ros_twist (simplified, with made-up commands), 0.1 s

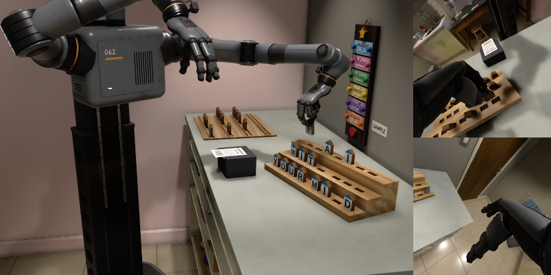R 505 -20 1239, 0 0 -100, 100 0 0, 96, tips 17 -13 122, 29 106 123, 6 107 125, -18 107 121. L 447 518 1006, -1 13 -99, 25 96 12, 7, tips 16 -36 123, 25 -59 124, 6 -59 124, -14 -43 57. Base. Camera 1327 -651 1400, -74 60 -30, 63 78 -1

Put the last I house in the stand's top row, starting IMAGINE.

right_twist: {linear: {x: 0.000, y: 0.000, z: 0.000}, angular: {x: 0.00, y: 0.00, z: 0.00}}
right_gripper: {position: 0.096}
right_thumb: {thumb_x: 0.000, thumb_y: 0.000, thumb_z: 0.000}
right_index: {index_x: 0.000, index_y: 0.000, index_z: 0.000}
right_middle: {middle_x: 0.000, middle_y: 0.000, middle_z: 0.000}
right_ring: {ring_x: 0.000, ring_y: 0.000, ring_z: 0.000}
left_twist: {linear: {x: -0.006, y: 0.024, z: -0.132}, angular: {x: 0.58, y: 0.09, z: -0.17}}
left_gripper: {position: 0.000}
left_thumb: {thumb_x: 0.000, thumb_y: 0.000, thumb_z: 0.000}
left_index: {index_x: 0.000, index_y: 0.000, index_z: 0.000}
left_middle: {middle_x: 0.000, middle_y: 0.000, middle_z: 0.000}
left_ring: {ring_x: 0.000, ring_y: 0.000, ring_z: 0.000}
cmd_vel: {linear: {x: 0.000, y: 0.000}, angular: {z: 0.00}}
